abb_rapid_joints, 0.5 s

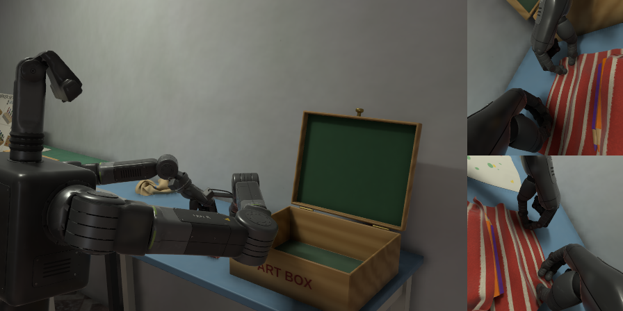R joints 81 27 -71 74 71 -57 -1, 645 -73 14, 1 0 -100, 71 71 1, 11, tips 15 37 122, 23 62 124, 6 62 124, -10 40 65, -22 39 59. L joints 82 26 -72 73 72 -57 -1, 648 69 12, 0 0 -100, -71 70 0, 0, tips 17 -49 118, 22 -58 122, 6 -58 121, -10 -40 63, -21 -39 56. Torso joints 173. Base. Camera -420 -943 615, 75 62 -25, 63 -77 -1
T_ROB_R: MoveAbsJ [81.2,26.7,-71.1,74.2,71.3,-57.4,-1.1], vmax, fine, tool0;
T_ROB_R: g_MoveTo 10.6;
T_ROB_R: Set_thumb [15.3,36.5,122.5];
T_ROB_R: Set_index [23.3,62.0,124.2];
T_ROB_R: Set_middle [6.0,62.2,123.9];
T_ROB_R: Set_ring [-9.6,40.0,64.7];
T_ROB_R: Set_little [-21.6,39.1,58.7];
T_ROB_L: MoveAbsJ [82.1,25.8,-72.5,72.9,72.0,-56.7,-1.0], vmax, fine, tool0;
T_ROB_L: g_MoveTo 0.0;
T_ROB_L: Set_thumb [16.6,-48.9,117.6];
T_ROB_L: Set_index [22.4,-57.5,122.5];
T_ROB_L: Set_middle [6.1,-57.6,121.1];
T_ROB_L: Set_ring [-9.6,-39.9,63.4];
T_ROB_L: Set_little [-21.1,-39.3,56.5];
Set_torso [173.1];
Set_base [0.0,0.0,0.0];

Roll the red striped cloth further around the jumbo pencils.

T_ROB_R: MoveAbsJ [80.9,26.6,-71.4,75.1,70.7,-57.5,-0.1], vmax, fine, tool0;
T_ROB_R: g_MoveTo 0.0;
T_ROB_R: Set_thumb [17.7,58.7,113.7];
T_ROB_R: Set_index [22.0,49.3,121.1];
T_ROB_R: Set_middle [5.3,49.4,120.0];
T_ROB_R: Set_ring [-9.6,40.5,58.9];
T_ROB_R: Set_little [-20.7,40.3,54.5];
T_ROB_L: MoveAbsJ [82.0,25.8,-72.7,73.7,71.4,-56.9,-0.1], vmax, fine, tool0;
T_ROB_L: g_MoveTo 3.6;
T_ROB_L: Set_thumb [15.0,-39.2,124.4];
T_ROB_L: Set_index [23.7,-56.7,125.2];
T_ROB_L: Set_middle [6.2,-56.1,125.2];
T_ROB_L: Set_ring [-9.6,-39.9,66.1];
T_ROB_L: Set_little [-20.9,-39.3,59.3];
Set_base [-0.1,0.0,0.0];
